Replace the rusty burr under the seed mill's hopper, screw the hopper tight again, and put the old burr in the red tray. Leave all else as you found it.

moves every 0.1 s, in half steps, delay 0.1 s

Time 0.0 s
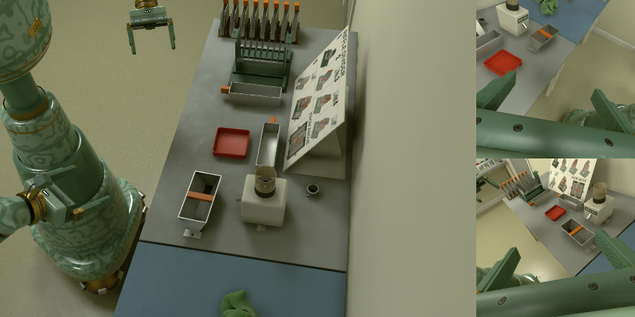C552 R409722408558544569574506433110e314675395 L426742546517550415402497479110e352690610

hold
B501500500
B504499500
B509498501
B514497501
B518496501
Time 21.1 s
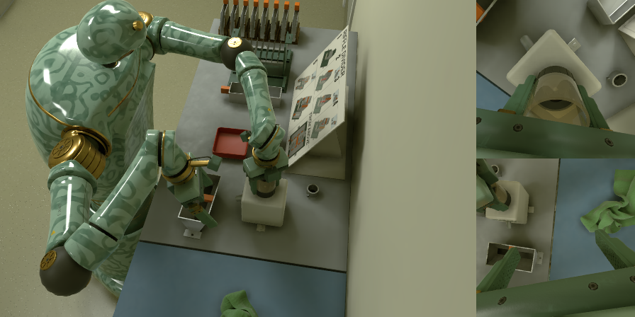C552 R476739404541591498513492401110e412709349 L509779443498600501588501548057e491717512

L500498497497384494500
L500498497497384494500
L501496499498384496500
L501496499498384496500
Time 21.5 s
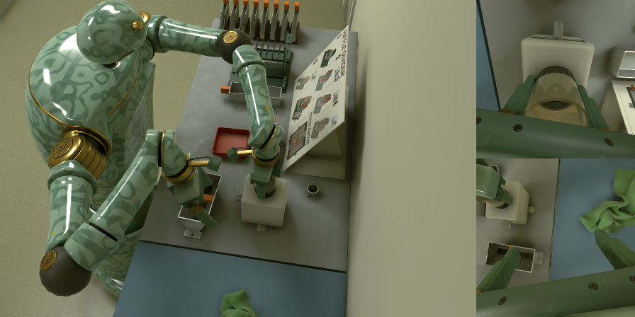C552 R476739404541591498513492401110e412709349 L509779442499600500523500597057e490711511

L501494499497384497500
L500494500496392496500
L500494500498430496500
L500494500498472496500
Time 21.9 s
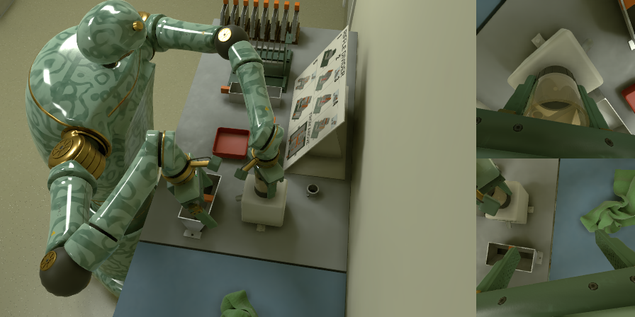C552 R476739404541591498513492401110e412709349 L509779442499600500445499584057e487705509

hold
hold
L500496500499506499510
L501498499499518499500
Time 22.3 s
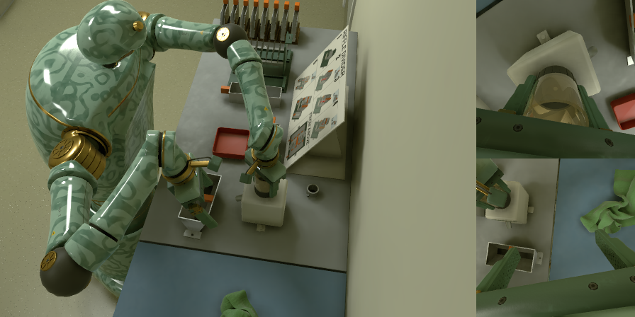C552 R476739404541591498513492401110e412709349 L509779442500600501435499576057e487704508

L500498500499558499500
L500498500501598499500
L499498501503618500500
L497500500503622500500
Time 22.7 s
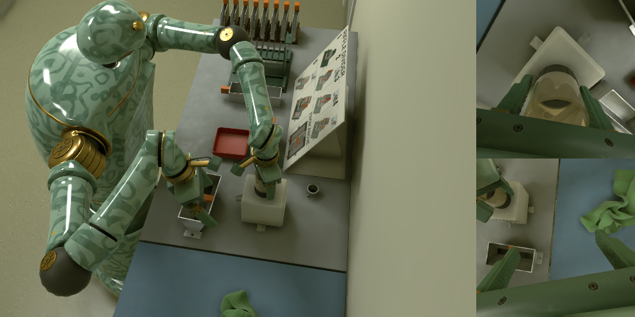C552 R476739404541591498513492401110e412709349 L509779442501600500479500598067e488707510

L500500500503624500500
L500500500504624498500
L500500500504622498500
L497500500504622501500
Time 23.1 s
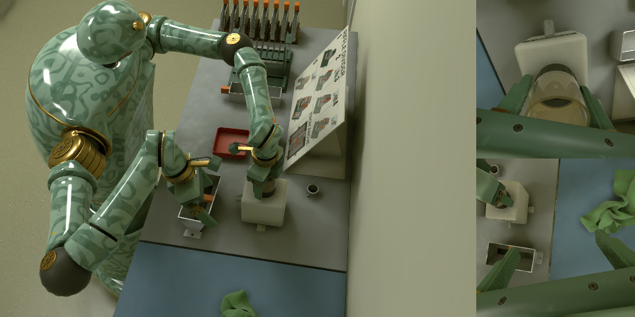C552 R476739404541591498513492401110e412709349 L509779442501600499562500578067e491714512

L500500500504622501500
L500500500503624500500
L500500500504624498500
L499500501504622498500
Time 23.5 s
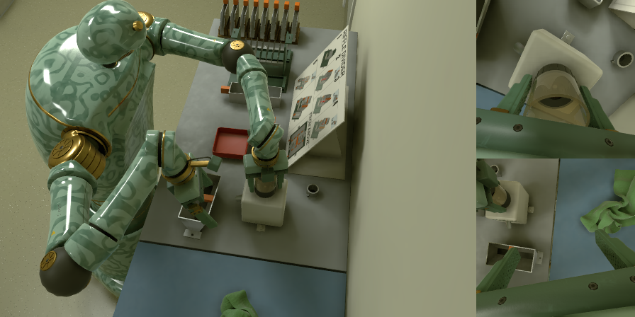C552 R476739404541591498513492401110e412709349 L509779442500600499600500501067e492722512

L497500500504622498500
L500500500503622500500
L500500500504624501500
L500500500506624500500
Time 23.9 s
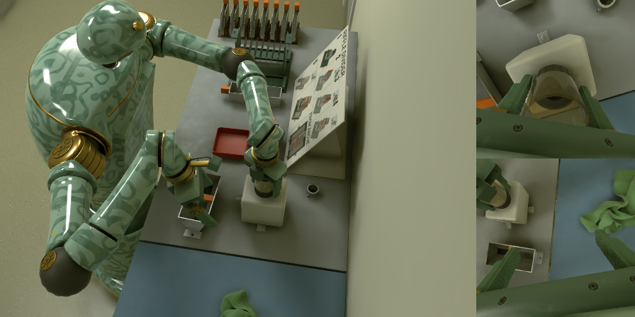C552 R476739404541591498513492401110e412709349 L509779442500600499565499424067e491728512

L499500499504622498500
L499500501503622500500
L499500501503622500500
L500498500503624500500
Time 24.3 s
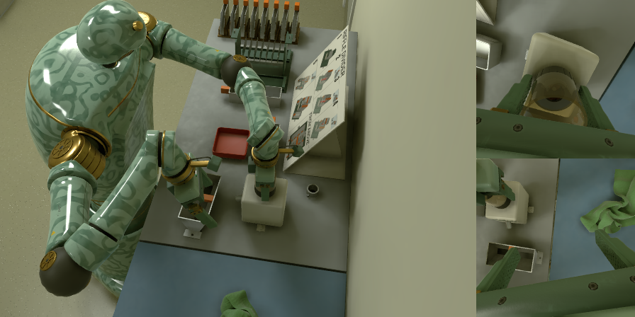C552 R476739404541591498513492401110e412709349 L509779442500600500482500402067e490734511

L499498499504624498500
L497500500504624498500
L499500501503622500500
L500500500504614501500
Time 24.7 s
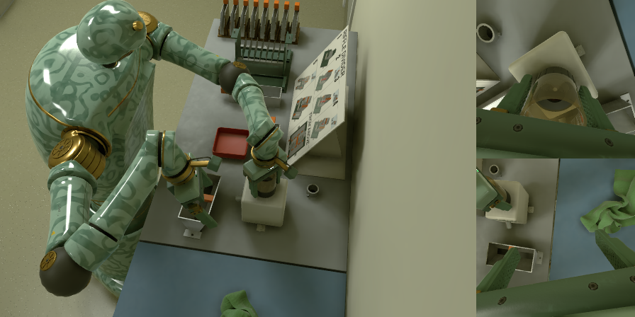C552 R476739404541591498513492401110e412709349 L509779442501600500412501452067e489739510

L500500500503574500500
hold
L499500501500504500500
hold
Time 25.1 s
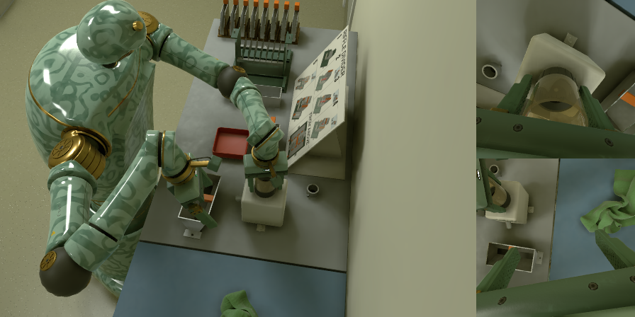C552 R476739404541591498513492401110e412709349 L509779442501600500400501494067e488741509

L499498501500500500484
hold
L500498500
hold
L501500501500492497500
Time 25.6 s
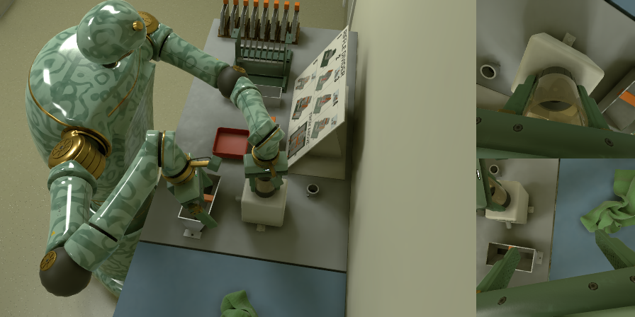C552 R476739404541591498513492401110e412709349 L509779442499600500400499494057e488741509

L501500501498450496493
L501500501498404496504
L501500501497380497500
L500500500496376496500
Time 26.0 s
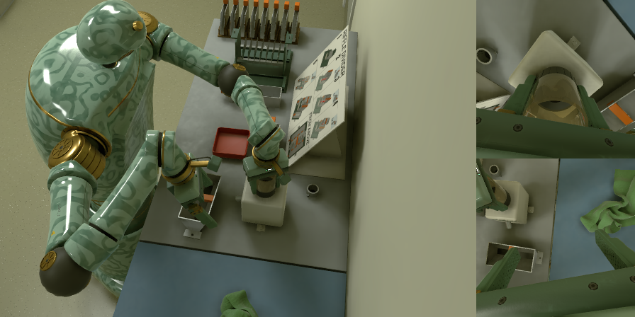C552 R476739404541591498513492401110e412709349 L509779442499600500408499461057e488739509

L500500500496376496500
L499500499496376496500
L499500499497376497500
L499500499497376497500
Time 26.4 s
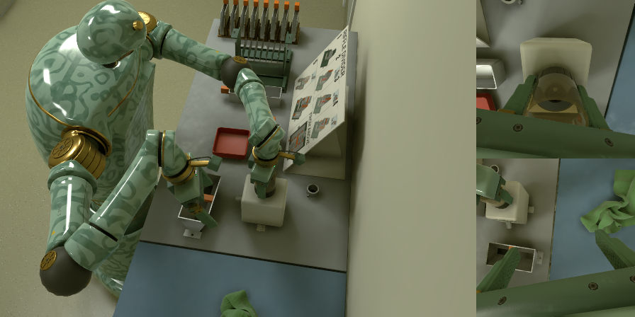C552 R476739404541591498513492401110e412709349 L509779442500600500472500404057e490734511

L497500497497376497500
L497500497496376499500
L498500496494374497500
L498500496493374496500
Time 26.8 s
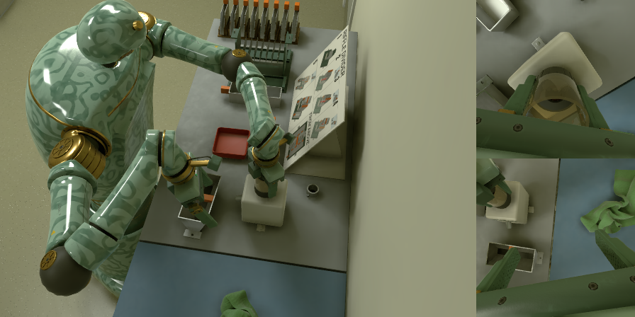C552 R476739404541591498513492401110e412709349 L509779443500600501557501418057e491728512

L500500494493376496500
L500500494493376496500
L501500493491376495500
L501500493493376493500
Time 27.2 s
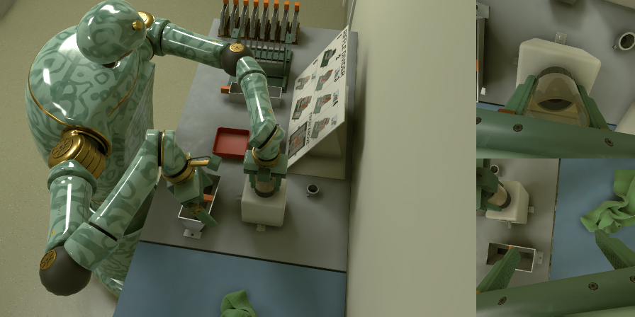C552 R476739404541591498513492401110e412709349 L509779443498600502600502493057e491723511

L501500493494376492500
L503498494496376493500
L503498494497376492500
L504498496497374492500e493460493
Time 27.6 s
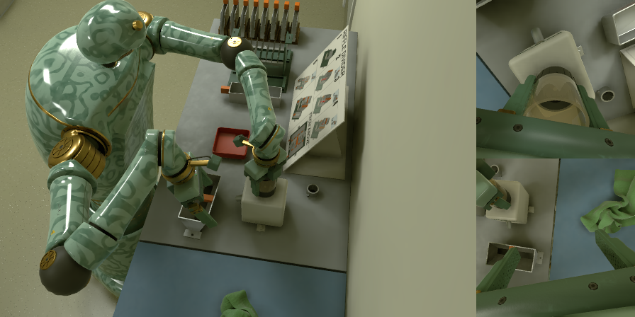C552 R476739404541591498513492401110e412709349 L508779443498600500568501573057e491717512

L504496496498374493500
L503496497497376494500
L504494498498376496500
L504494498498384496500e483458483
